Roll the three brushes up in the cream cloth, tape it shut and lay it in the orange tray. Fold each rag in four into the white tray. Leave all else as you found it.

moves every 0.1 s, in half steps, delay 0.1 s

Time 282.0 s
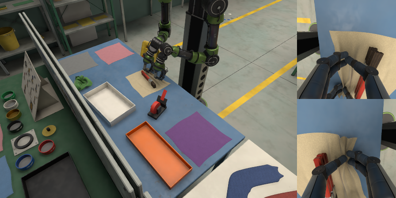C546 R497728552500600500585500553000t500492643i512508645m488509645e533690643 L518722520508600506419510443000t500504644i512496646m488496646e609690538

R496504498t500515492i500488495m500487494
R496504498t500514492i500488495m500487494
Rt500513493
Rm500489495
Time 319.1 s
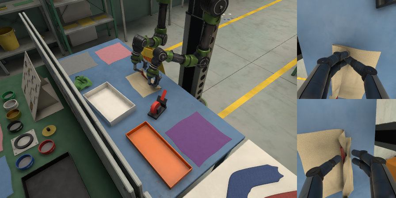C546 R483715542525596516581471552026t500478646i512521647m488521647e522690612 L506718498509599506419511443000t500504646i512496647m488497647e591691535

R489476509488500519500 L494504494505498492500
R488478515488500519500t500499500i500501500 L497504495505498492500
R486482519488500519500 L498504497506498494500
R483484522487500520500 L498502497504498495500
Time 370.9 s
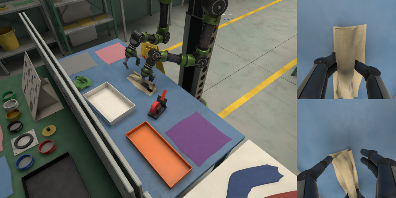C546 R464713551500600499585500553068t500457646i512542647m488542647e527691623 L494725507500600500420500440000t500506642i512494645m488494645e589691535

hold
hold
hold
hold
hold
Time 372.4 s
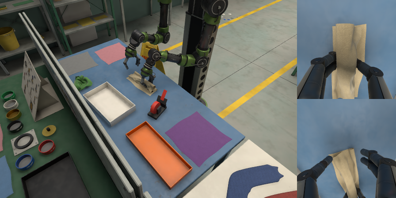C546 R464713551500600499585500553068t500457646i512542647m488542647e527691623 L493725507500600500420500440012t500515646i512486646m488486647e589691535

L503500501t500502500i500499500m500499500
L503502501t500505500i500495500m500495500
Lt500502500i500497500m500497500
L501502502t500506500i500493500m500493500
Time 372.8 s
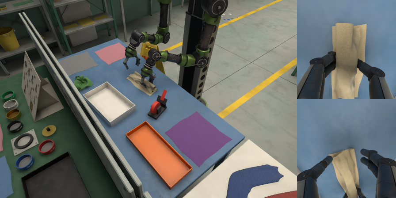C546 R464713551500600499585500553068t500457646i512542647m488542647e527691623 L494725507500600500420500440016t500517645i512484646m488484647e589691535

L500504500t500502500i500498500m500498500
L500504500t500507500i500493500m500493500
L500504500t500502500i500498500m500498500
L501504502t500508500i500492500m500492500
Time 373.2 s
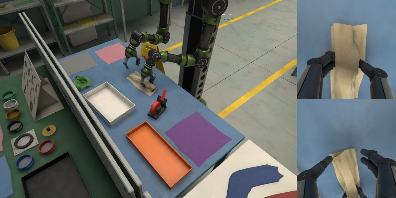C546 R464713551500600499585500553068t500457646i512542647m488542647e527691623 L493726507500600500420500440027t500523645i512479647m488479647e589691535

L503504501t500502500i500498500m500498500
L503506501t500507500i500493500m500493500
Lt500501500i500498500m500498500
L501504502t500505500i500495500m500495500
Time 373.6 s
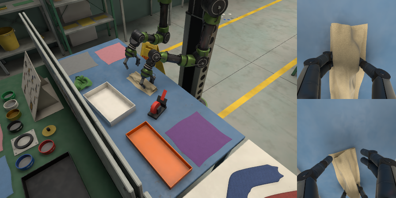C546 R464713551500600499585500553068t500457646i512542647m488542647e527691623 L494727507500600500420500440038t500528645i512473647m488473647e590691535

L501502502
L501502502i500497500
hold
hold
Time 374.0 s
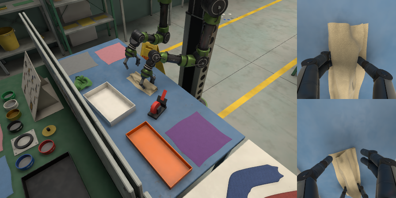C546 R464713551500600499585500553068t500457646i512542647m488542647e527691623 L493727507500600500420500440047t500533645i512469647m488469647e590691535

hold
R504500495
R507502489501498502500
R513506475
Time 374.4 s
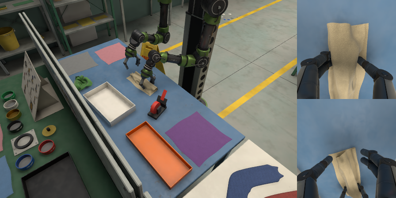C546 R465713550500600499585500553068t500457646i512542647m488542647e527691623 L493727507500600500420500440048t500533645i512468647m488468647e590691535

R519508462
R523512450500496500500
R529514444
R527514445500496500500
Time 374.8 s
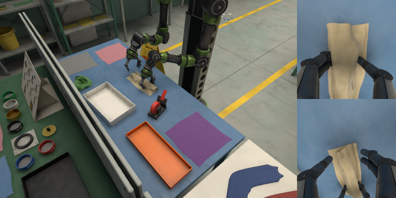C546 R467714545499600500584500554068t500457646i512542647m488542647e526691621 L493727507500600500420500440048t500533645i512468647m488468647e590691535

R525512449500496500500
R519510462
R513506473
hold
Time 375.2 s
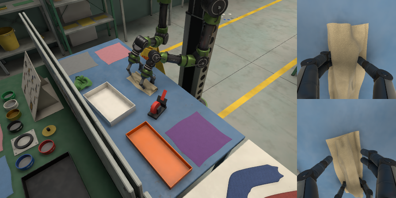C546 R471717536499600501583500556068t500457646i512542647m488542647e524691617 L493727507500600500420500440048t500533645i512468647m488468647e590691535

hold
hold
hold
R503502501
R503506498t500501500i500499500m500499500
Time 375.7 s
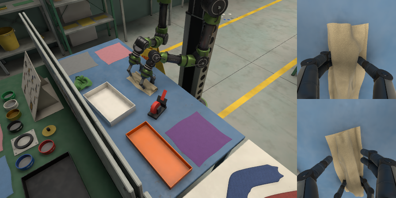C546 R472717534500600500583500556068t500457646i512542647m488542647e524691616 L493727507500600500420500440048t500533645i512468647m488468647e590691535

R505514497
R506522494
R507530493t500504500i500497500m500497500
R509536492t500501500i500500499m500499500
